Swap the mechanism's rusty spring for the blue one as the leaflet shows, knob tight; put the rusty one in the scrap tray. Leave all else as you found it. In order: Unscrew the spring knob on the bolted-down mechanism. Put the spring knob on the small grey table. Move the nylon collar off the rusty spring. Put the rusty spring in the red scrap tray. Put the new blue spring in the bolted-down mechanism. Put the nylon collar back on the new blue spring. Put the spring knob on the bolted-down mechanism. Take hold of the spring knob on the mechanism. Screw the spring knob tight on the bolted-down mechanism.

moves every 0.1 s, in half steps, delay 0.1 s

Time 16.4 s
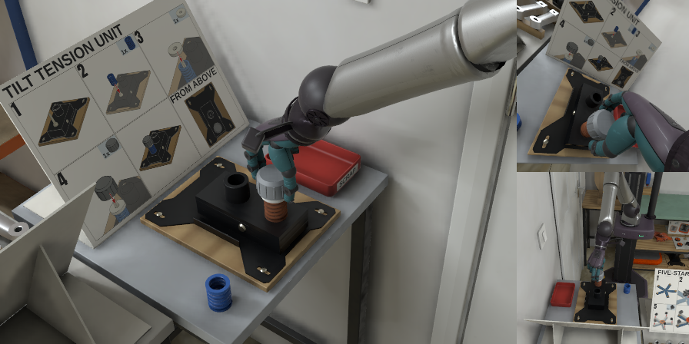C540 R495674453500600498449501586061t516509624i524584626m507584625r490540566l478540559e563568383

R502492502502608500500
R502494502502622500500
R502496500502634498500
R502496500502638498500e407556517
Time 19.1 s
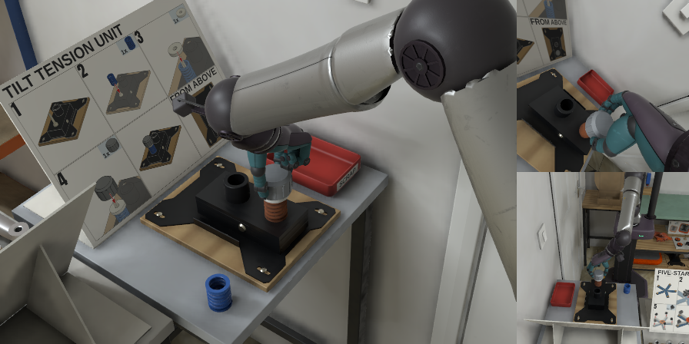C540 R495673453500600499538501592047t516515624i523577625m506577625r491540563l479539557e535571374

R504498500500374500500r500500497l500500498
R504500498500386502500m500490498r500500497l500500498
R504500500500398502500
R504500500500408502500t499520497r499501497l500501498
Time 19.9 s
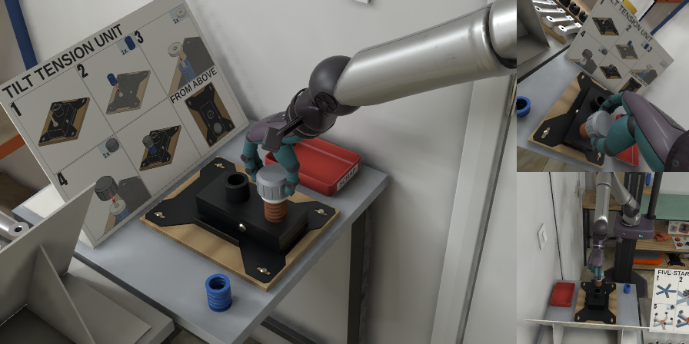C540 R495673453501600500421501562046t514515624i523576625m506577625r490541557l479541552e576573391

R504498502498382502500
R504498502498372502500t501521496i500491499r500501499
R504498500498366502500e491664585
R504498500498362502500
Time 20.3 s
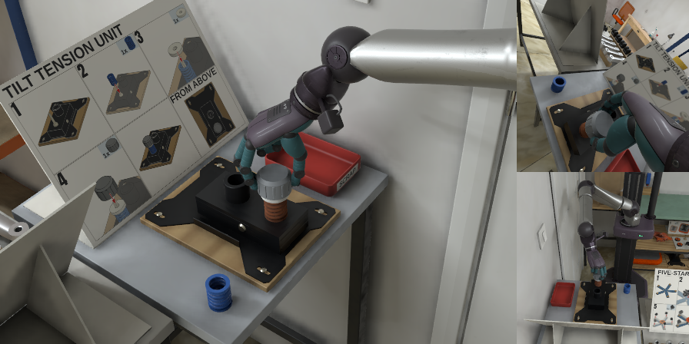C540 R495672453501600501400501496046t516515624i524576625m506577625r490542556l478541551e596601410

R502500498498360500500
R502498498498388500500
R502498498498434500500
hold
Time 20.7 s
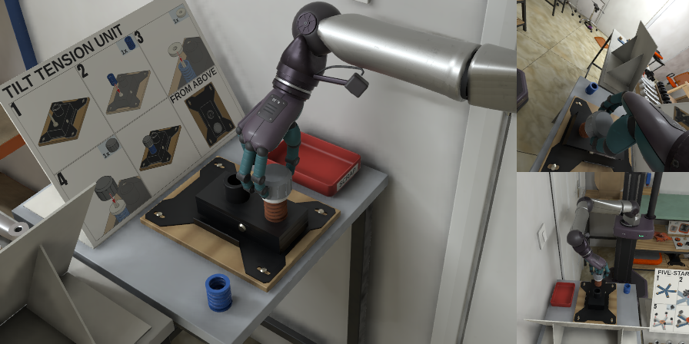C540 R495672453499600501430500429046t516516624i524577625m506577625r490542556l478541551e583619419

hold
hold
hold
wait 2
R500498496
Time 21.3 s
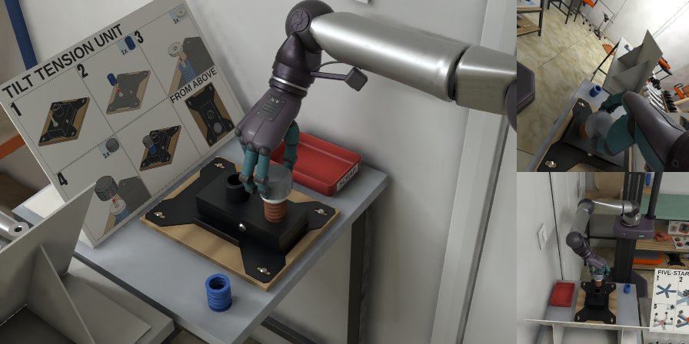C540 R495672453500600500434500425046t515516624i524577626m506577625r490542556l478541551e579620420

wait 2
R500498496500502500500t500514498i499494499m500493498r500501500
R500498496500508500500t500504500i500498500m500498500r500501500
R500498498500524500500t500499500i500501500m500501500r500499500
R500498498500544500500t500497500i500504500m500504500r500499500e546488491
R502498500500580500500t501496500i500507500m500506500
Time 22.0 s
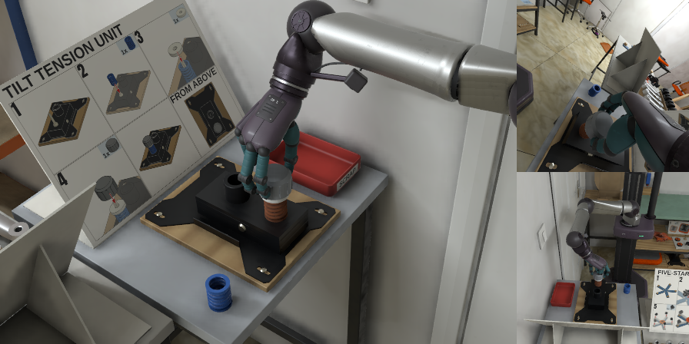C540 R495672453500600500430500428048t515514625i524577626m506578625r490543556l478541551e580620420

R502498498500610500500t501494500i499508500m500507500r500499502l501498502
R502498498500630500500t500496500i500505500m500504500r500499506l500498505e585404445
R500498498502634502500t500499500i500501500
R500498498502632502500i500499500
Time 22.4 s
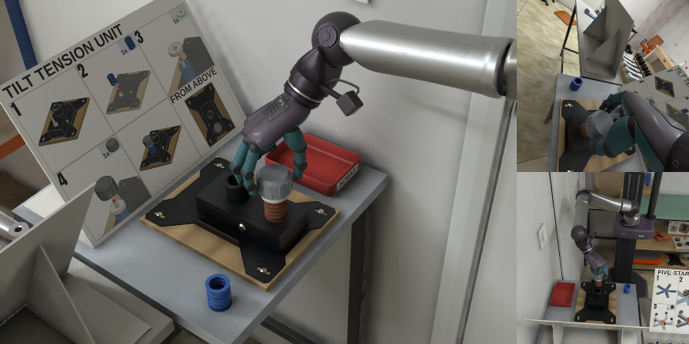C540 R495672453501600500402501478061t515509625i524585626m506585625r490541558l479540553e594610414

R500500496502626502500r500500502l500501503
R502498496502614502500r500500502l500501503
R502496498502602502500
R502492502502592502500r500500502
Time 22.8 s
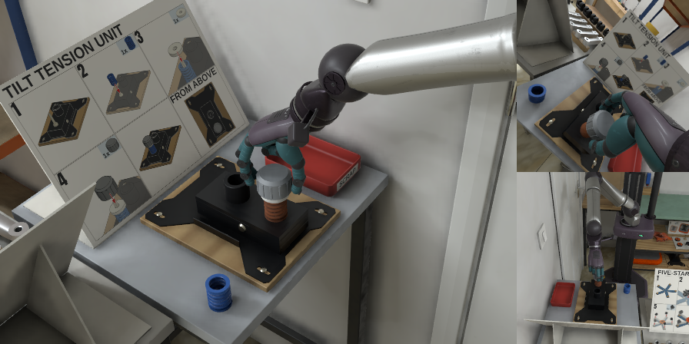C540 R495673453502600499414502551060t515509625i524584626m506585625r490541563l478540557e586582399

R502492502504588502500r500500502l501499501
R502490502504588502500e359452406
R502488500504590500500r500500502e377476423
R502490502502598500500
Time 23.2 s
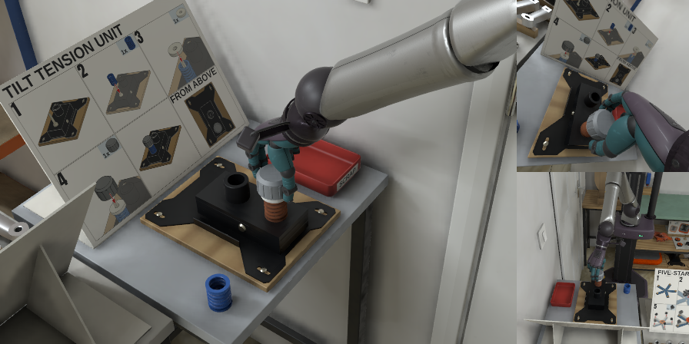C540 R495673453500600499453501588060t515509625i524584626m506585625r490541565l479539559e560567381

R502492502502614500500
R500494502502628498500
R500496500502636498500
R500496498502638498500e407562523
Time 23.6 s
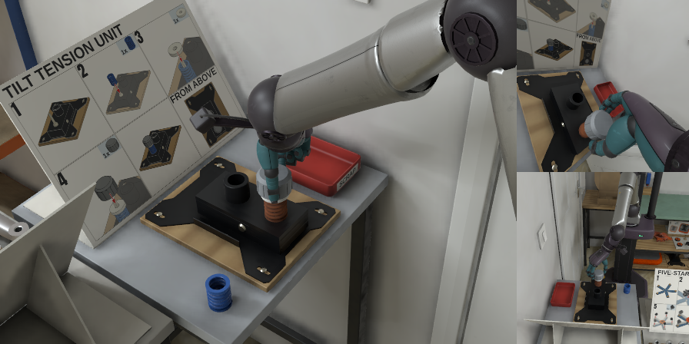C540 R496672453499600499517501599060t515509625i524584626m506585625r490541566l479539559e543567373

R502498498502638498500
R502498496500618496500
R500500494498574498500
hold
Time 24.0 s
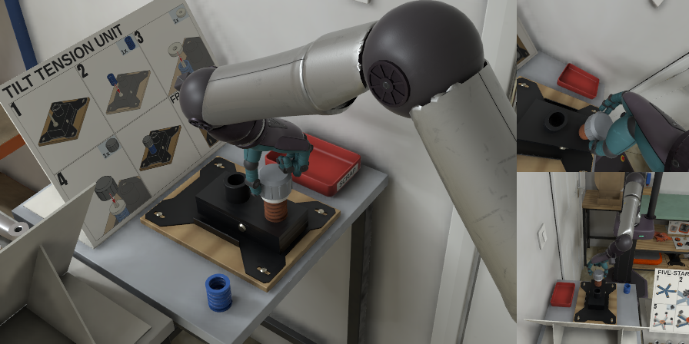C540 R496672454499600501583500556060t515509625i524584626m506585625r490541566l479539559e528578378

R502498496
hold
R502498500500500498500
hold
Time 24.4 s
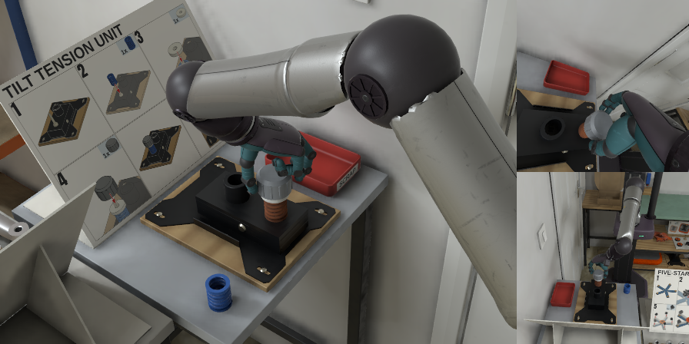C540 R495672453499600500590500544060t515509625i524584626m506585625r490541566l479539559e526581379

hold
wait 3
R502500502
hold
hold
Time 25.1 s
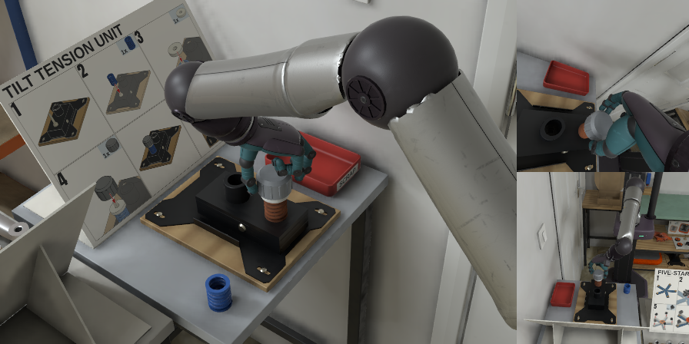C540 R495672453500600500590500544060t515509625i524584626m506585625r490541566l479539559e525581380

R504498500
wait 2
R502498498500498502500t500504500i500496500m500495500
R502500498500492502500t500512500i500489500m500488500
R502498500500476500500i500488500m500488500
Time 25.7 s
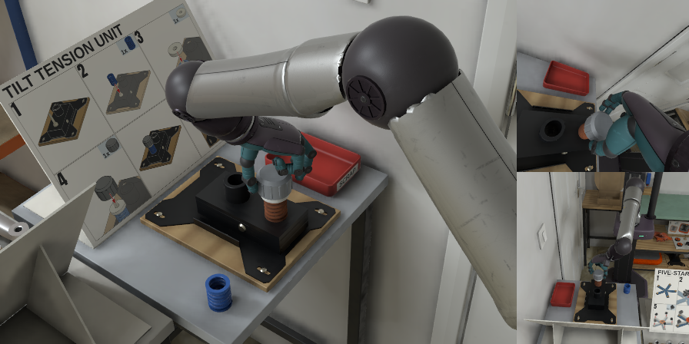C540 R496672453500600500590500544059t515510625i524583626m506584625r490541566l479539559e526581380

R502498500500454500500t500502500i499500500m500500499r500500499
R502498500500420500500t500508499i499500499m500501499r500500498l500500499e545452475
R502498500500390500500t501516497i499497499m500497498r500500497l500500497
R502498500502372500500t500519496i500493498m500493498r500500497
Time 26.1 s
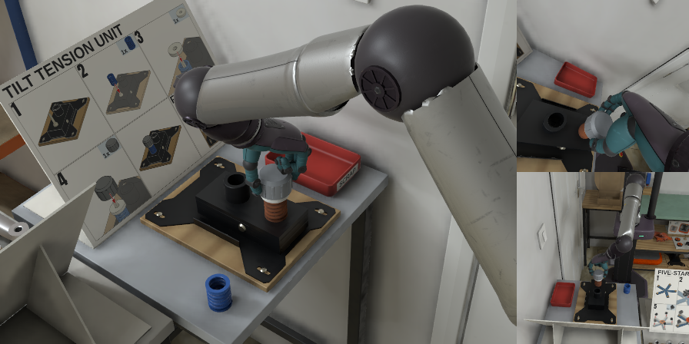C540 R495672453500600500576500565050t516514625i523578626m506578625r490541566l479539559e529577377

R502498500502366500500i500493499r499500497
R502498500500368500500t499521496i500489499m500489498r499500497l501501498
R502498500500372500500r500500497l501501498e606474524
R504498500500384502500l501501498
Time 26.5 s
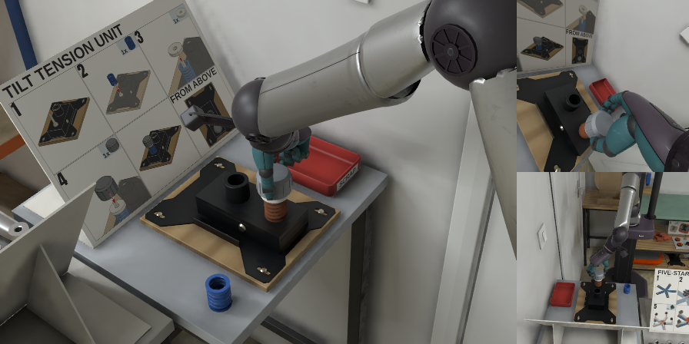C540 R495672453501600499509501600047t516516624i524577625m506578625r490540562l479540556e543567373

R504498500500398502500r500501497l500500498
R504500500500408502500
R502500500500410502500r500501497l500500498
R502500500500408502500
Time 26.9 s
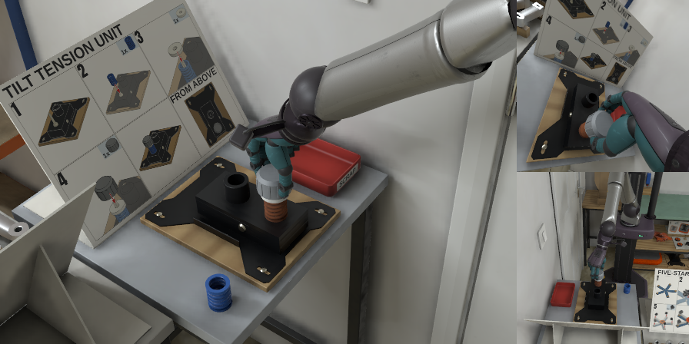C540 R495672453501600500447501585046t516516624i525577625m507578625r490541559l479540553e563567382

R502498500498404502500e665628617
R502498500498394502500r499501499l500501499
R504496502498382502500
R504496502498372502500
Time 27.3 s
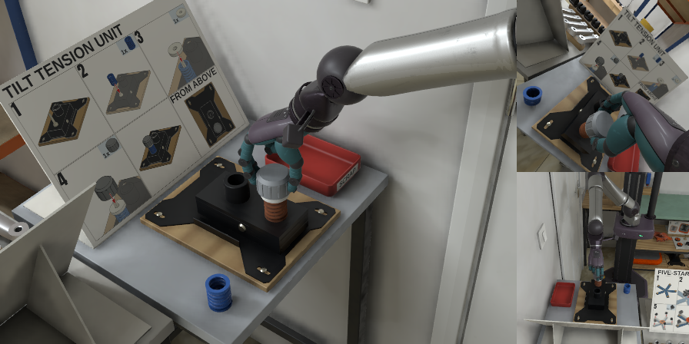C540 R495672453502600501409501542046t515516624i525576625m506577625r490542557l479541552e589585401

R504498500498366502500
R504498500498362502500
R504498498498360500500e395600554
R504498498496388500500
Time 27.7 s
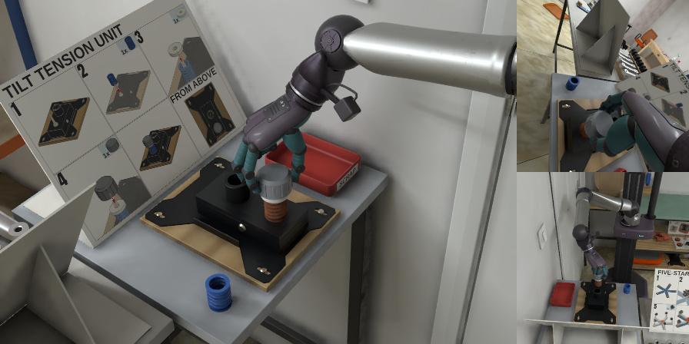C540 R495672453500600501406501466046t517516624i525577626m507577625r490542557l478541551e592612416

R502498498496434498500
R502498498498474498500
hold
hold
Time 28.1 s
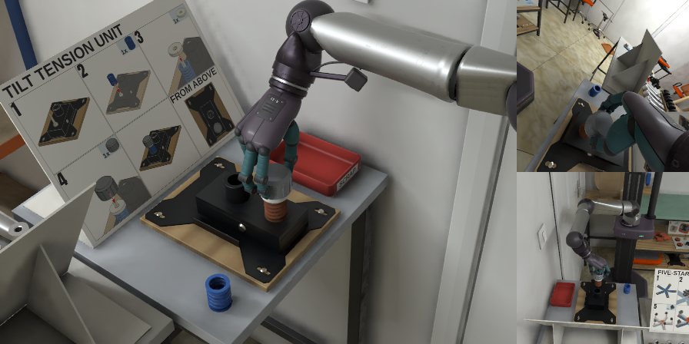C540 R495672453500600500434500425046t516516624i525577626m507578625r490542557l478541551e579621420

Rt499519497i498491498m500490498r500501499
R502498498500504500500t499509499i499496499m500495499
R502498498500508500500t500499500i500501500m500501500r500499500
R502498500500524500500t500498500i500502500m500502500r500499500
R502498500500544500500t501496500i500504500m500504500
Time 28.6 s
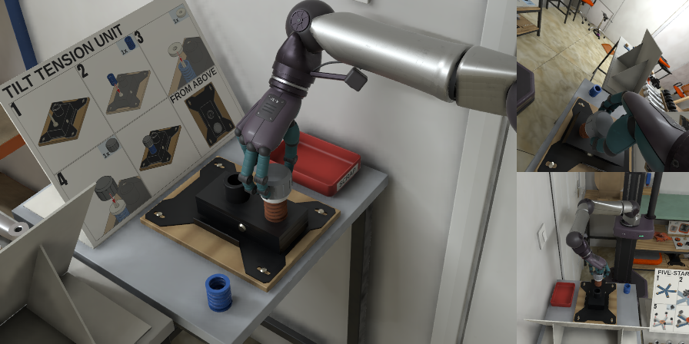C540 R495672453500600500433500426048t515515624i525578625m506579625r490543556l478541551e580621420

R502498500500580500500t501494500i500507500m500506500r500499502l500499501
R500498498500610500500t500495500i499506500m500506500r500499506l500499503e592438463
R500498498500630500500t499497500i499503500m500502500l501497504
R500498496502634502500l501499505
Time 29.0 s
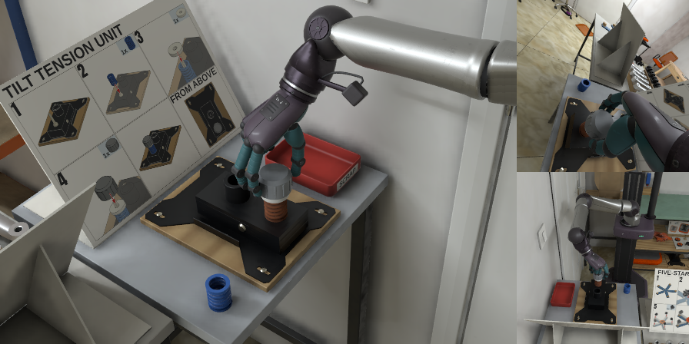C540 R495672453501600500409501459060t516510624i525584626m507585625r490541558l478540552e590614417

R500498496502632502500r500500502
R500500496502626502500r500500502l500500503
R500500496502614504500t500501500r500500502
R502496498502602504500r500500502l500500502
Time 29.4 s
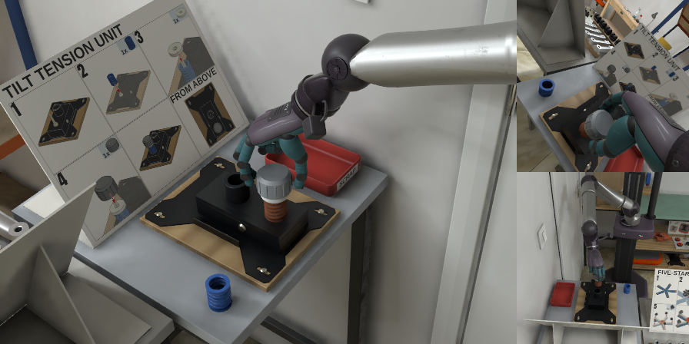C540 R495673453502600499407502536061t515509624i524585625m507584625r490541563l479539557e591589403

R504494500502592502500r500500502e350396390
R504490500502588502500
R502490500502588500500
R500490500504590500500e376474423
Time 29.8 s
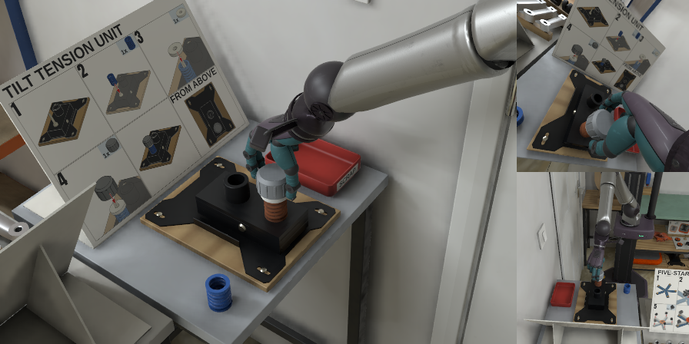C540 R495673453500600498442501582060t515509624i524585625m507584625r490541565l478539559e567569385

R500492502504598500500
R500494502504614500500
R502494502502628498500
R500496500502636498500
